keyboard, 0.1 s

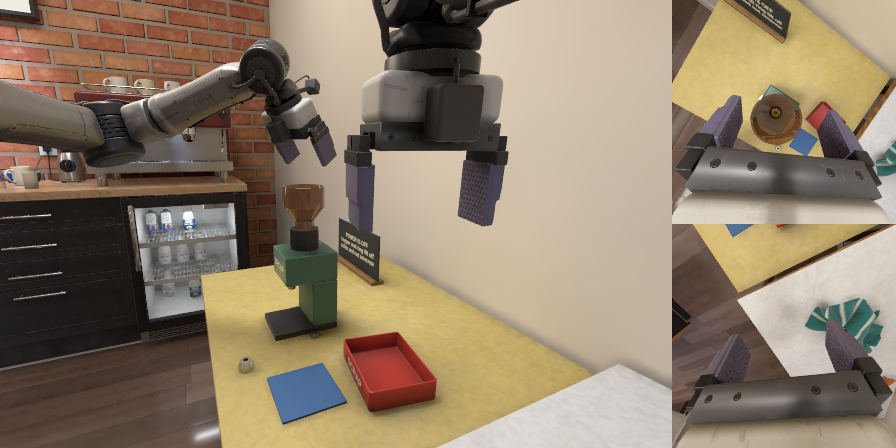R 72 51 272, 0 100 3, 98 -1 20, 94. L -55 13 657, 36 83 41, 75 1 -67, 94. Camera 375, 0 23 97, 100 -1 0

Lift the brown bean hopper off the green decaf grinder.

L> a1 f5
